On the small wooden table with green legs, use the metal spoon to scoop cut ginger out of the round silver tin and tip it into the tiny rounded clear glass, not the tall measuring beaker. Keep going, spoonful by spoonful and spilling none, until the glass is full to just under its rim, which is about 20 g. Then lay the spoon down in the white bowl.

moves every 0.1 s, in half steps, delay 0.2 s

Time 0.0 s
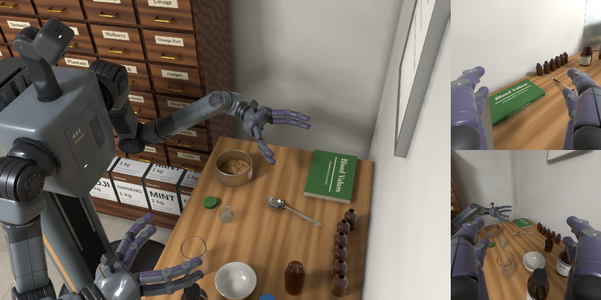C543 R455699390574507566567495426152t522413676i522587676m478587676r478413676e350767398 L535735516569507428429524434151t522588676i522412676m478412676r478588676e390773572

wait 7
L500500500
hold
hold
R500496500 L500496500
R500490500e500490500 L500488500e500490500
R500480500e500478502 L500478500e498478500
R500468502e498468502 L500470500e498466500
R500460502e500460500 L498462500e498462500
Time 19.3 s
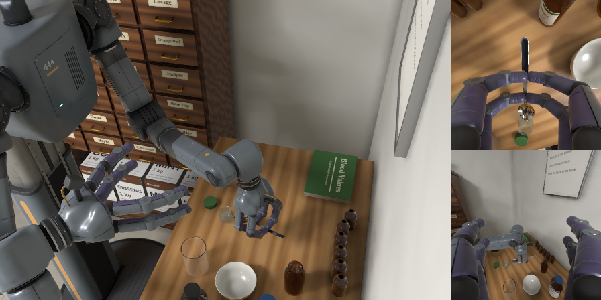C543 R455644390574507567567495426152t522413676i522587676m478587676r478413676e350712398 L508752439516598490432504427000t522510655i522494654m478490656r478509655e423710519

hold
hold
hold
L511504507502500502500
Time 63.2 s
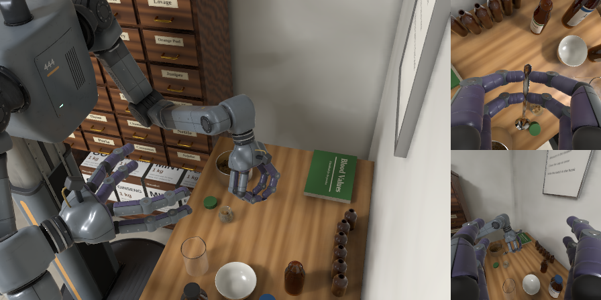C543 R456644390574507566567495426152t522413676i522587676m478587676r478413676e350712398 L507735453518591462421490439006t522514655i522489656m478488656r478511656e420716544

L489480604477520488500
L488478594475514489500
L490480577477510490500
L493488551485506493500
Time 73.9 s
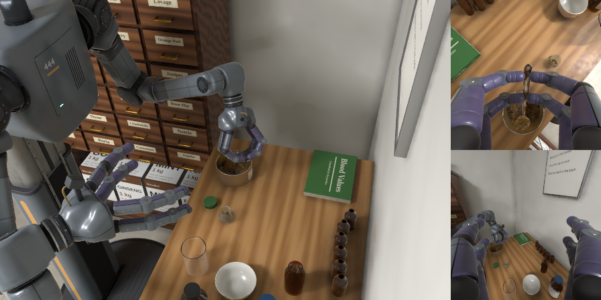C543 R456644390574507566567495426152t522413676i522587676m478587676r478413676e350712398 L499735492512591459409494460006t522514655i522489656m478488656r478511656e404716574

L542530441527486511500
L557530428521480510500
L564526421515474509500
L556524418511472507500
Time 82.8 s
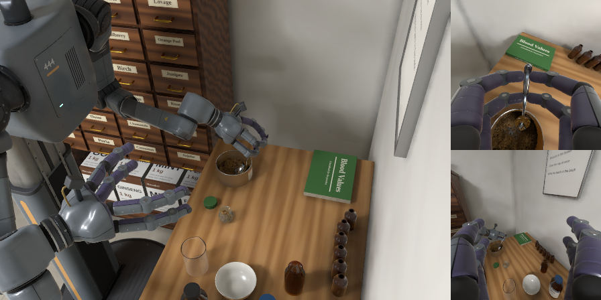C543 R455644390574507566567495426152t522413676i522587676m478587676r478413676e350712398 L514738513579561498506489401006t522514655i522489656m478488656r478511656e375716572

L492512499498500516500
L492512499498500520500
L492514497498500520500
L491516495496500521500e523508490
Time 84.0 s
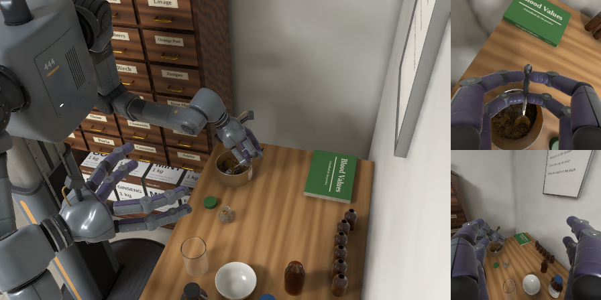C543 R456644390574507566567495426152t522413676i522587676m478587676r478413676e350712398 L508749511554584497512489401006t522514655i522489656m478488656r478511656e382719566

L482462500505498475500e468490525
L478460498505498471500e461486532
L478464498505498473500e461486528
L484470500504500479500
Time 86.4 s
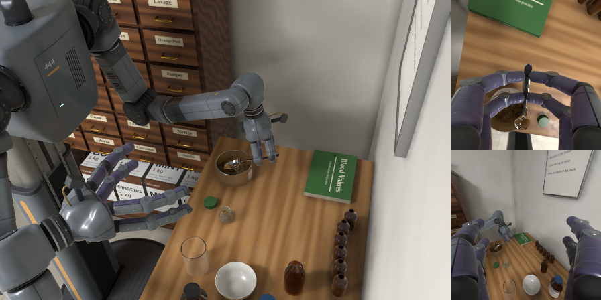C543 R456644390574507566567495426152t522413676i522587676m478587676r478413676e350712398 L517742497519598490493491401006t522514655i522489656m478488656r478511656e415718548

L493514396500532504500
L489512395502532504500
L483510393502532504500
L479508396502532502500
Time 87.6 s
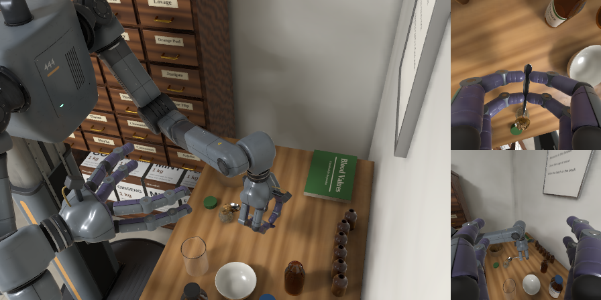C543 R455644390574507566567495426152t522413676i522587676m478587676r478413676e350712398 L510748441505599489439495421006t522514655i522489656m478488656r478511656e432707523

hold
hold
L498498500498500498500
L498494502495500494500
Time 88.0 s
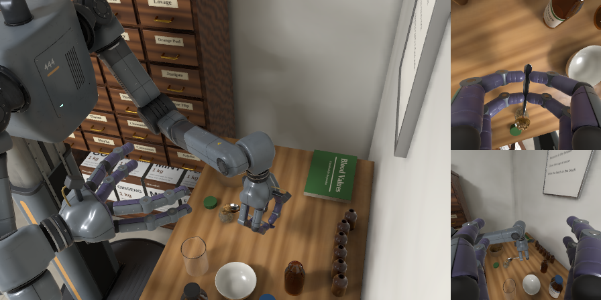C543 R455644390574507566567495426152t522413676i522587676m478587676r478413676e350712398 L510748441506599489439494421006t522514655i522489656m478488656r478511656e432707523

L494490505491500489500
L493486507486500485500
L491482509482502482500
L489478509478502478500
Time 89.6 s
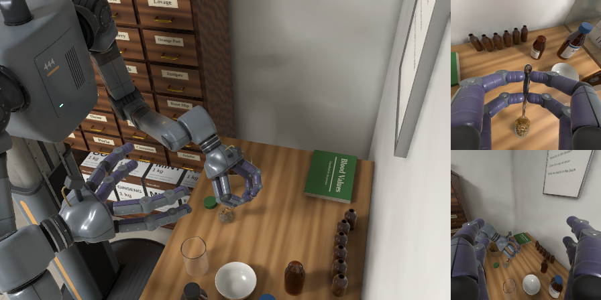C543 R455644390574507567567495426152t522413676i522587676m478587676r478413676e350712398 L500731449553566447434492425006t522514656i522489656m478488656r478511656e397720559

L474488521482500478500
L474490521482500478500e432484541
L476492521482500480500e435482533
L480496518484500482500e440484520
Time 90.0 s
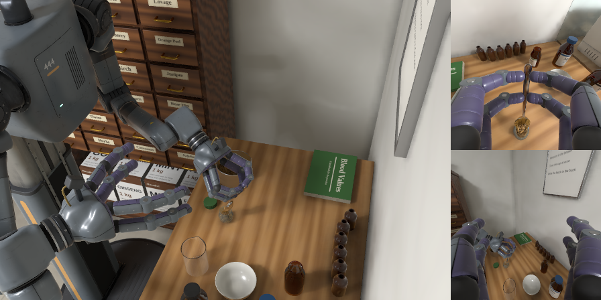C543 R455644390574507567567495426152t522413676i522587676m478587676r478413676e350712398 L495727453562550439433492426006t522514656i522489656m478488656r478511656e383718569

L489498511e463490508
Le486496499
hold
L504502498
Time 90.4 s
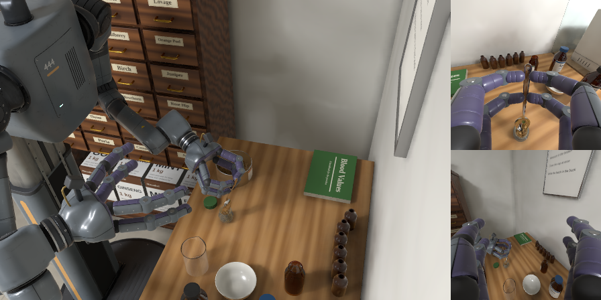C543 R455644390574507567567495426152t522413676i522587676m478587676r478413676e350712398 L491725456567535434432493427006t522514656i522489656m478488656r478511656e372715575

L511502493507500507500
L518504484514500515500
L528506477518500522500e580520474
L532510475523500528500e594520460
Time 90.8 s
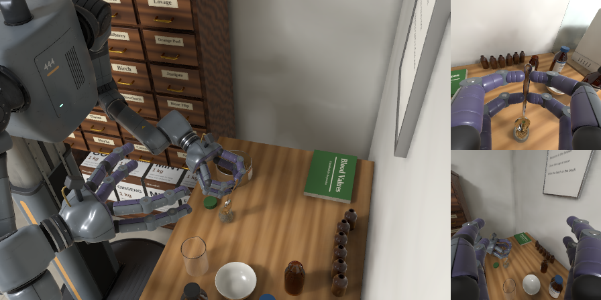C543 R455644390574507566567495426152t522413676i522587676m478587676r478413676e350712398 L492726456566538435432493427006t522514656i522489656m478488656r478511656e374715574

L531510473525500530500e597516448
L530508475525500530500
L526508477525500530500
L524508479525500530500
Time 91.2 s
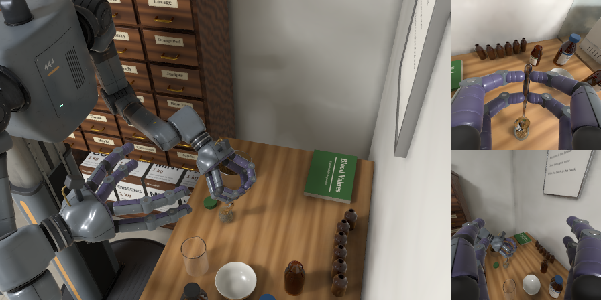C543 R456644390574507566567495426152t522413676i522587676m478587676r478413676e350712398 L498729450557559443434492425006t522514656i522489656m478488656r478511656e392719565

L524508479525500530500
L528506483525500530500
L530496503521496528500
L533484531517490524500
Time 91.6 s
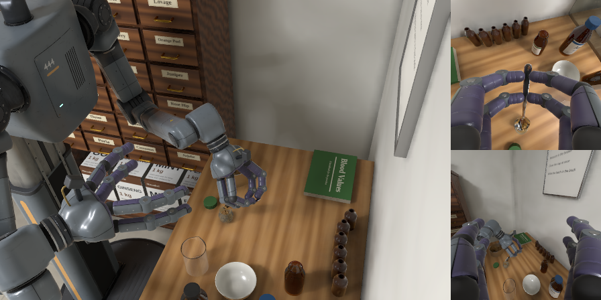C543 R455644390574507566567495426152t522413676i522587676m478587676r478413676e350712398 L503732446542579456436492424006t522514656i522489656m478488656r478511656e409719550

L535478565510482515500e533488493
L536478591505476508500e512498519
L533482603500472504500e493504531
L529486604498470500500e483506534
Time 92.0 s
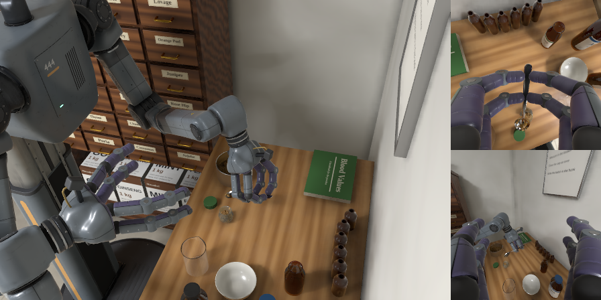C543 R456644390574507566567495426152t522413676i522587676m478587676r478413676e350712398 L510730452531590469443491418006t522514656i522489656m478488656r478511656e420716541

L527490604498468496500e474508537
L523492602497466494500e468510538
L518496601497466490500e458510541
L512500599497466486500e448510542
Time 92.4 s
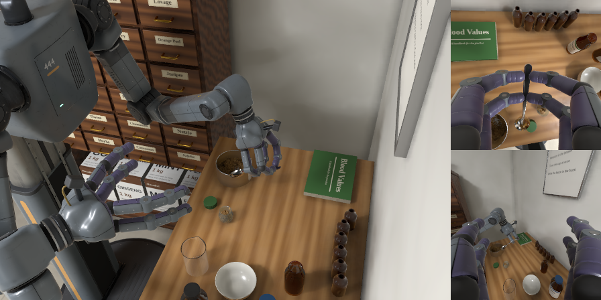C543 R455644390574507567567495426152t522413676i522587676m478587676r478413676e350712398 L517726476536590475463489408006t522514656i522489656m478488656r478511656e417717549

L506502594498466484500e440510540
L499504589498466482500e435506537
L497508583500466480500e431504533
L492510575502468480500t500497498i500504497r500494495e433502529
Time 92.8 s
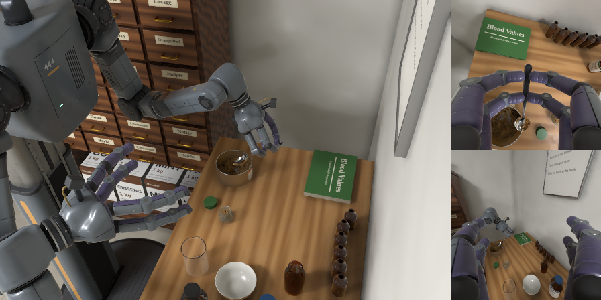C543 R455644390574507567567495426152t522413676i522587676m478587676r478413676e350712398 L521726495548586482484488402006t522514656i522489656m478488656r478511656e406719557

L490510561502472482500e440500522
L491510547503478486500e449496515
L493508529503486490500e467496509
L495504515501492494500
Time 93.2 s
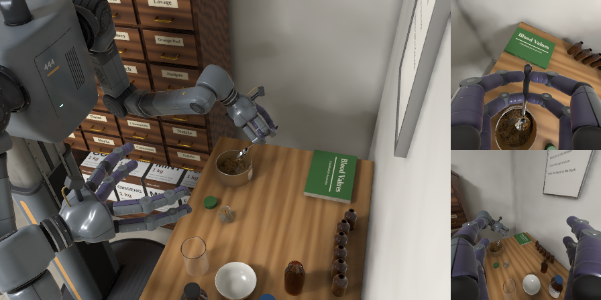C543 R455644390574507567567495426152t522413676i522587676m478587676r478413676e350712398 L520728515564577496509488401006t522514656i522489655m478488656r478511656e392720564

hold
hold
hold
hold
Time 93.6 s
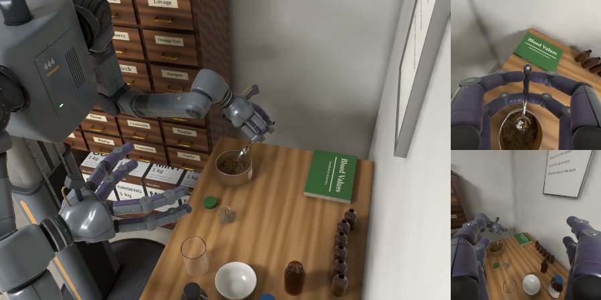C543 R455644390574507567567495426152t522413676i522587676m478587676r478413676e350712398 L519728519568573502515488402006t522513655i522488655m478488656r478511656e386719565

hold
L498504500502498498500
L494508499503498494500
L490512497507496489500
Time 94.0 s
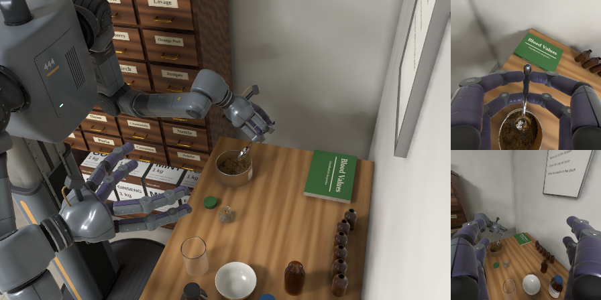C543 R455644390574507566567495426152t522413676i522587676m478587676r478413676e350712398 L519728519568574502515489402006t522513655i522488655m478488656r478511656e387719565

L488518497509494485500
L486524497510496483500
L486530497509496485500
L490528497505498489500
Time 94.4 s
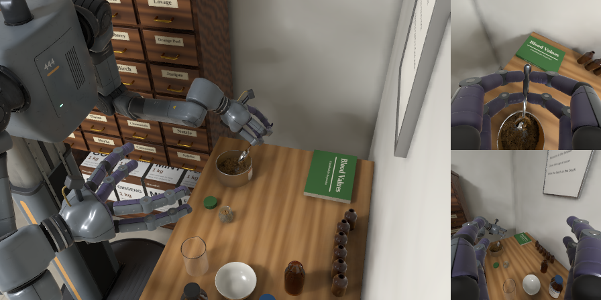C543 R455644390574507566567495426152t522413676i522587676m478587676r478413676e350712398 L517731519573568507518492402006t522513655i522488655m478488656r478511656e382719566

L492526497501500494500e483494514
L492526499502500496500e487496513
L492524499e489496507
L488518499499500506500
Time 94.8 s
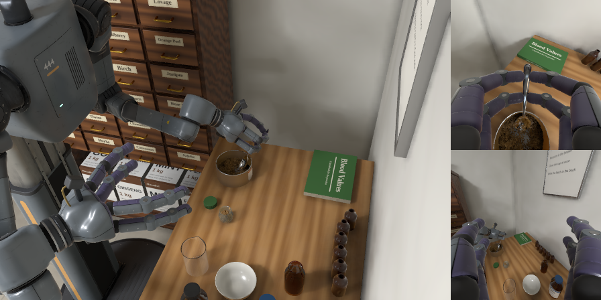C543 R455644390574507566567495426152t522413676i522587676m478587676r478413676e350712398 L515737518578561511519494402006t522513655i522488655m478488656r478511656e376717568

L486514497497500514500
L488512497496500519500
L488512497494500521500
L486514497496500521500
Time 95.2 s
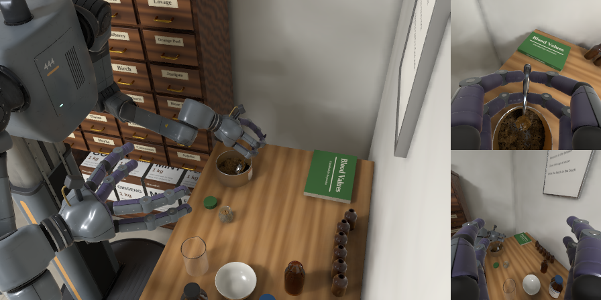C543 R455644390574507566567495426152t522413676i522587676m478587676r478413676e350712398 L512741518576564511519495402006t522513655i522488655m478488656r478511656e375717568

L486514497496500521500
L486514497496500521500
L486516497496500519500e515506488
L488516497498498518500e517506488
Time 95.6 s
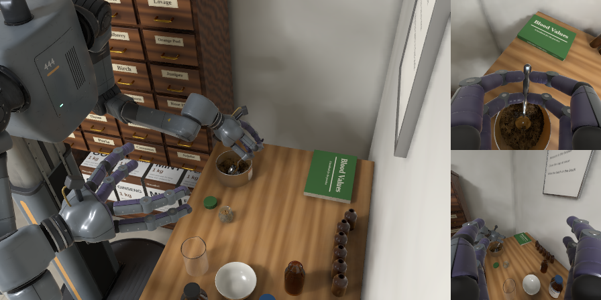C543 R455644390574507566567495426152t522413676i522587676m478587676r478413676e350712398 L509745517565575509520494402006t522513655i522488655m478488656r478511656e376718565

L490512499500498516500
L492494499503496508500
L492476499504496498500
L488464497505498487500
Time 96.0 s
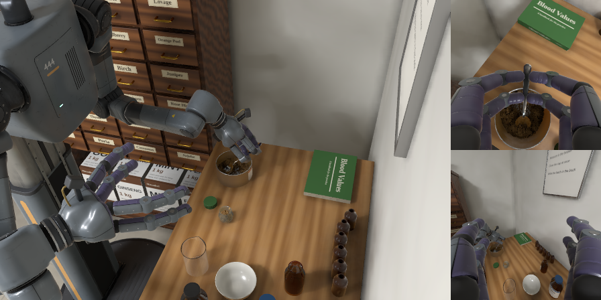C543 R455644390574507566567495426152t522413676i522587676m478587676r478413676e350712398 L506748517555583508521495402006t522513655i522488655m478488656r478511656e379719562

L482460498508498479500
L478460498507498473500e463488532
L477462496507498471500e462484536
L483470496506500477500e471488527
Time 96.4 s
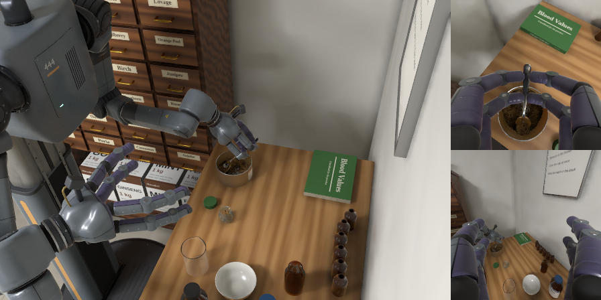C543 R455644390574507567567495426152t522413676i522587676m478587676r478413676e350712398 L504742516561578512523498403006t522513655i522488655m478488656r478511656e376719563

L492474497503500486500e484492516
L500480500e498498504
L508484501e508504497
L512488503500500504500i500506497m500504498r500493495
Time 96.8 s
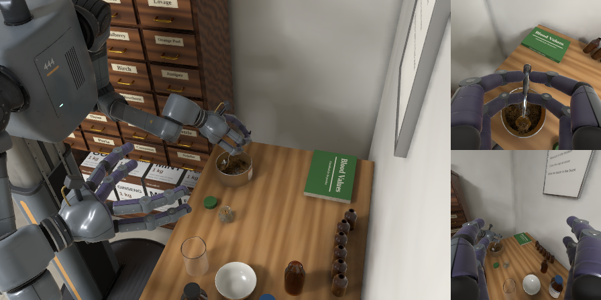C543 R455644390574507567567495426152t522413676i522587676m478587676r478413676e350712398 L500734516573566515523497403006t522513655i522488655m478488656r478511656e370716568

L515488505499500508500
L521494506496500517500
L529502507495500525500
L535508506493502531500
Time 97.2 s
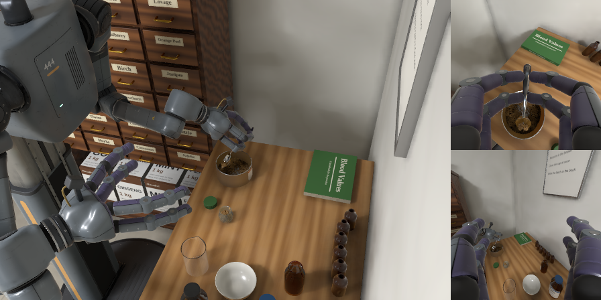C543 R455644390574507566567495426152t522413676i522587676m478587676r478413676e350712398 L502731516572568515523498403006t522513655i522488656m478488656r478511656e373717566

L537512506492502535500
L535514506490502537500e581508451
L531514507490502539500e584504455
L529518507490500539500e582498455
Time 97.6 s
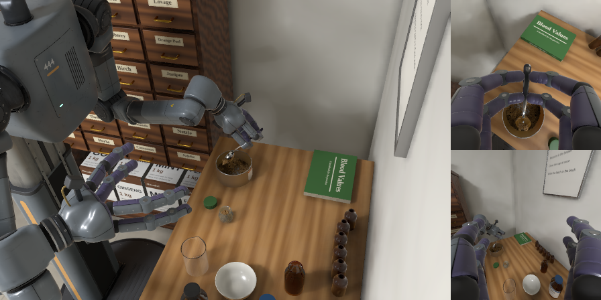C543 R455644390574507566567495426152t522413676i522587676m478587676r478413676e350712398 L508733517558580512523498403006t522513655i522488656m478488656r478511656e385721556

L530522497492502535500
L534522462495516527500
L539518426498530518500
L536514406499536510500
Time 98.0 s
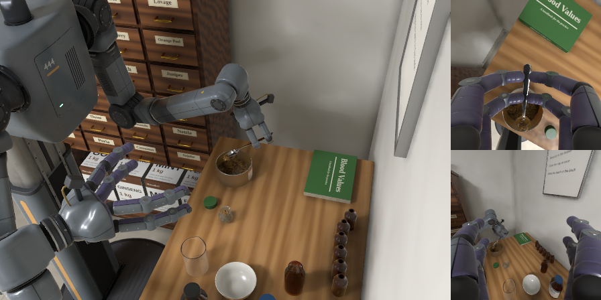C543 R455644390574507566567495426152t522413676i522587676m478587676r478413676e350712398 L515738518530595504522497403006t522513655i522488656m478488656r478511656e403720547

L530512400501536508500
L521514395501536508500e553480470
L515514394501536506500e549480471
L505516395501536506500
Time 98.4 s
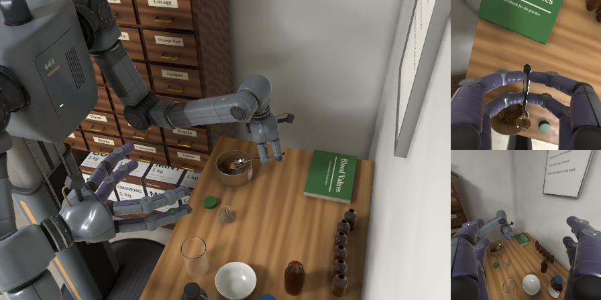C543 R456644390574507566567495426152t522413676i522587676m478587676r478413676e350712398 L522742502520598498501498400006t522513655i522488656m478488656r478511656e418717539

L495514392501536506500
L482512389500536504500
L475510392502534502500
L465508397500530500500
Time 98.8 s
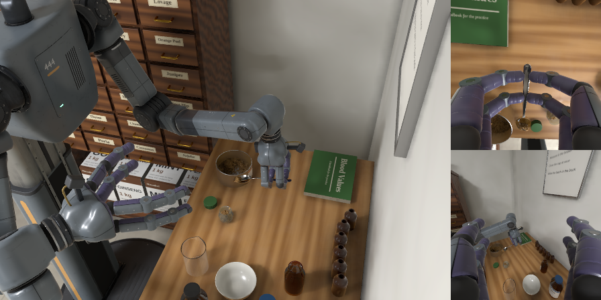C543 R456644390574507566567495426152t522413676i522587676m478587676r478413676e350712398 L524745475512599495470499405006t522513655i522488656m478488656r478511656e427712531

L460506404500528498500e501490472
L459502418498524498500
L463502435498518498500
L471500457498512498500
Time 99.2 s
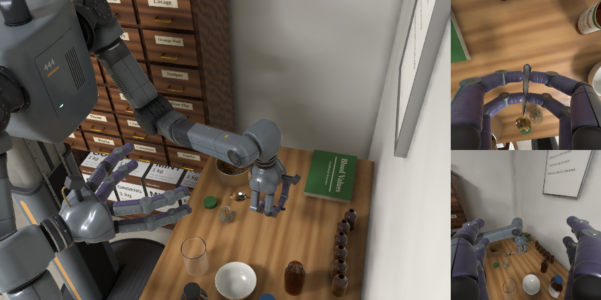C543 R455644390574507566567495426152t522413676i522587676m478587676r478413676e350712398 L518747455510599494451500413006t522513655i522488656m478488656r478511656e429708522

L481500476500506500500
L493500489
L500500498498502500500
hold
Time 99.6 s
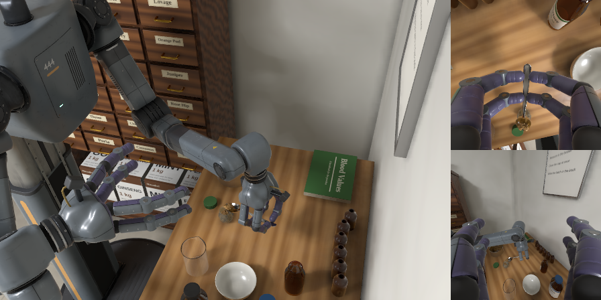C543 R455644390574507566567495426152t522413676i522587676m478587676r478413676e350712398 L510748441511599493440501420006t522513655i522488656m478488656r478511656e428708519

hold
hold
hold
hold
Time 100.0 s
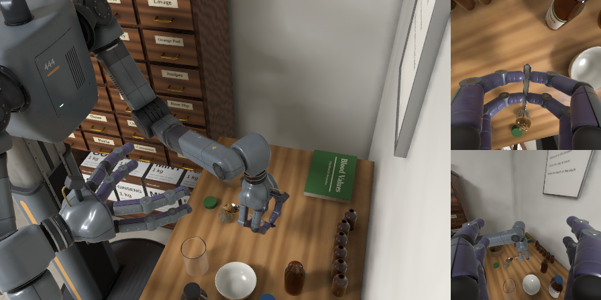C543 R455644390574507566567495426152t522413676i522587676m478587676r478413676e350712398 L510748441511599492439500421006t522513655i522488656m478488656r478511656e428708519

L498498502500498498500
L496496502497498494500
L494490503493500489500
L492486505490500485500
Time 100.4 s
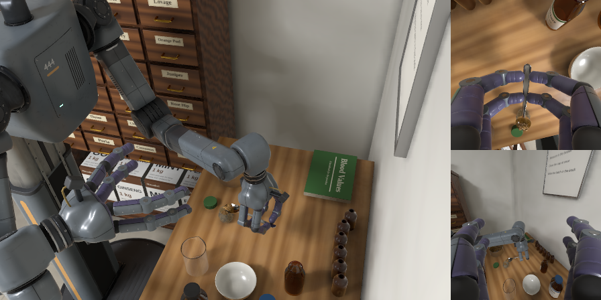C543 R455644390574507566567495426152t522413676i522587676m478587676r478413676e350712398 L510748441511599492440500420006t522513655i522488656m478488656r478511656e427708519

L491482509486500479500
L489480511483500476500
L485478512483500474500
L483476514481500474500e454524559
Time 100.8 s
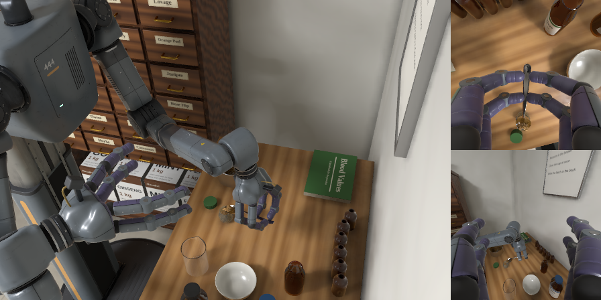C543 R455644390574507567567495426152t522413676i522587676m478587676r478413676e350712398 L509745442523596484440501420006t522513655i522488656m478488656r478511656e422713525

L481474514479500476500t500498500i501505498r500494497e452522563
L480472516479500476500
L480474518481500476500
L482476516482500478500
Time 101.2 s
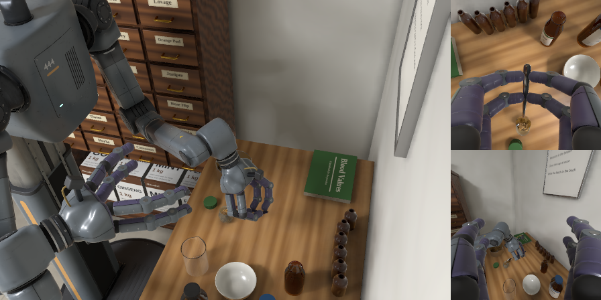C543 R455644390574507567567495426152t522413676i522587676m478587676r478413676e350712398 L506739444541587471440501420006t522513655i522488656m478488656r478511656e411718538

L482480516484500480500
L482482516484500480500
L480484516484500480500
L480484516484500480500
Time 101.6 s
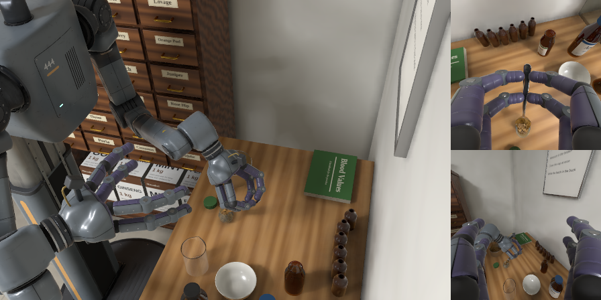C543 R455644390574507567567495426152t522413676i522587676m478587676r478413676e350712398 L502733448554574460441500420006t522513656i522488656m478488656r478511656e400721550

L478486518482500480500e449494556
L476486521482500478500e443490556
L474488523482500478500e435486549
L474490523482500478500e430482539
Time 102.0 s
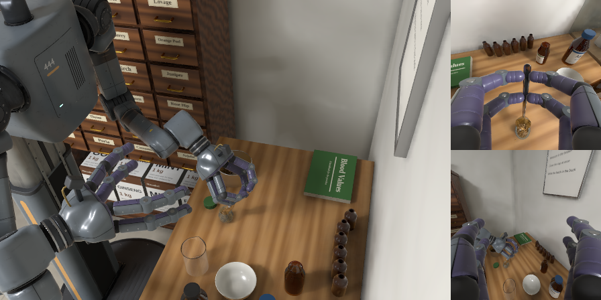C543 R455644390574507567567495426152t522413676i522587676m478587676r478413676e350712398 L498729451565559451441499420006t522513656i522488656m478488656r478511656e389720561

L476492519484500480500e430482527
L480496516486500481500e435482515
L489498509491500489500e458488506
L496502504e484496500
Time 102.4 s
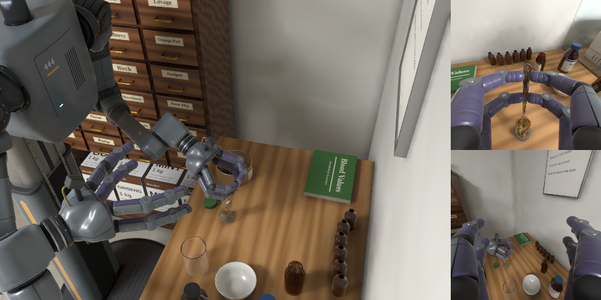C543 R455644390574507567567495426152t522413676i522587676m478587676r478413676e350712398 L493726455572541445440498420006t522513656i522488656m478488656r478511656e374717570

Le496500498
L504502500
L511500493507498507500
L519502486514498515500
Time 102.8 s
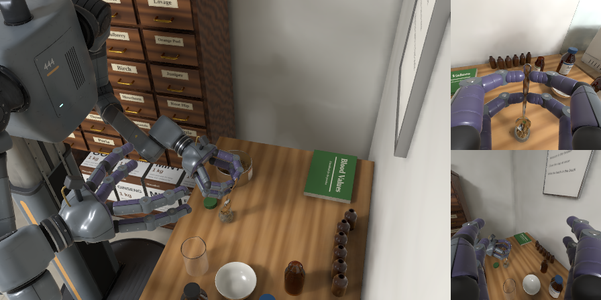C543 R455644390574507566567495426152t522413676i522587676m478587676r478413676e350712398 L491725456574535443440498420006t522513656i522488656m478488656r478511656e369715571

L528506479518500522500e584520479
L532510475521500528500e597520464
L532508475523500530500
L528508475525502530500
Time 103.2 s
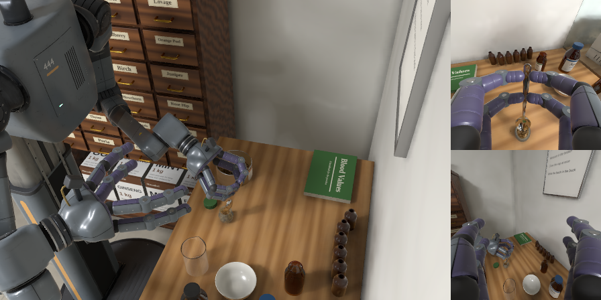C543 R455644390574507566567495426152t522413676i522587676m478587676r478413676e350712398 L495727454571547447441498419006t522513656i522488656m478488656r478511656e380718567

L526508477525502530500
L524508477523500530500
L526508479523500530500
L526506483523500530500
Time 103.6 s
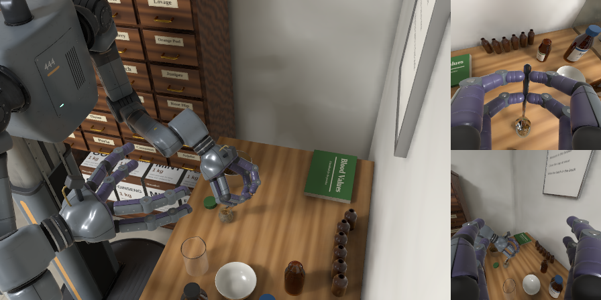C543 R455644390574507566567495426152t522413676i522587676m478587676r478413676e350712398 L501730449558569457440500420006t522513656i522488656m478488656r478510656e398721554

L524504498523496528500
L520500518521494526500
L514496557512488521500e527490489
L509494590505482514500t500498498r500495497e502502522
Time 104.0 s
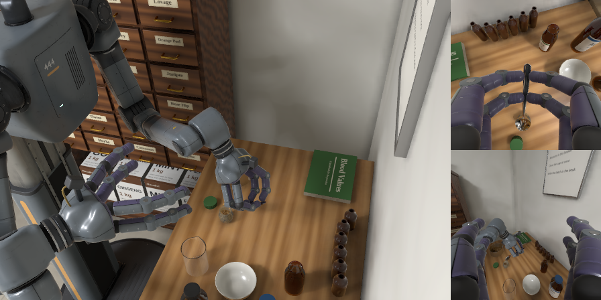C543 R456644390574507566567495426152t522413676i522587676m478587676r478413676e350712398 L506732446542586471441501419006t522513656i522488656m478488656r478510656e412718538

L511496607503478506500e484510536
L515494609500476500500e476510541
L521492604498474496500e474508541
L525492602495472494500e472508539
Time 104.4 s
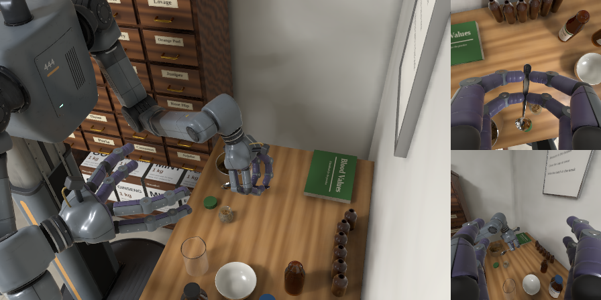C543 R455644390574507567567495426152t522413676i522587676m478587676r478413676e350712398 L509732463535592481451500413006t522513656i522488656m478488656r478510656e414718540

L524494600495470488500e464508542
L520492598494470483500e455506547
L514492595494470481500e446504546
L509492590496470478500e442502542
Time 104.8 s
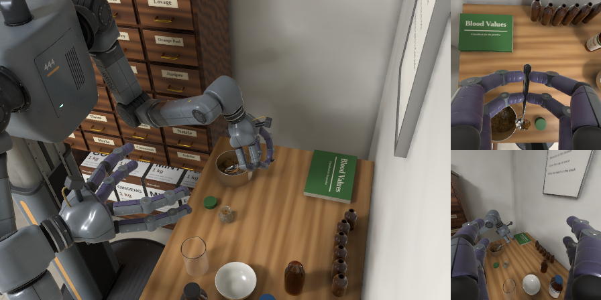C543 R456644390574507567567495426152t522413676i522587676m478587676r478413676e350712398 L514730486543589485471498404006t522514656i522488656m478488656r478510656e407720549

L508494582498472476500e440500538
L507496572500474476500e441498534
L506496556500478478500e448498525
L502498542500482480500e460496518
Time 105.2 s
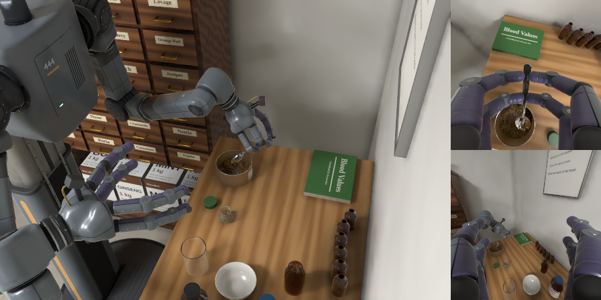C543 R455644390574507567567495426152t522413676i522587676m478587676r478413676e350712398 L517728506559581493492497400006t522513656i522488656m478488656r478510656e394720559

L501500526501488486500
L499500512501494494500
L500500504500496498500
hold
